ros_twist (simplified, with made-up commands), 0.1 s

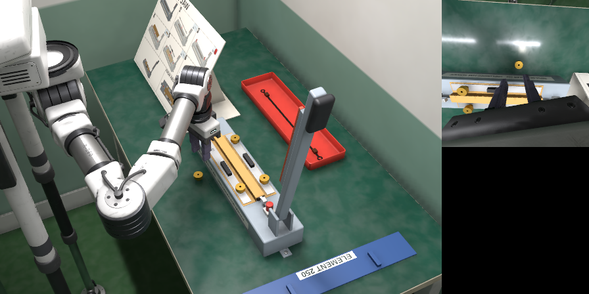R 544 -55 110, 0 1 -100, -43 90 0, 33. Base. Camera 359 -1028 1055, 17 71 -69, 96 -27 -3

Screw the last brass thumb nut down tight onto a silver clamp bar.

twist: {linear: {x: -0.033, y: 0.019, z: -0.131}, angular: {x: -0.03, y: -0.02, z: 1.86}}
gripper: {position: 0.033}
cmd_vel: {linear: {x: 0.000, y: 0.000}, angular: {z: 0.00}}
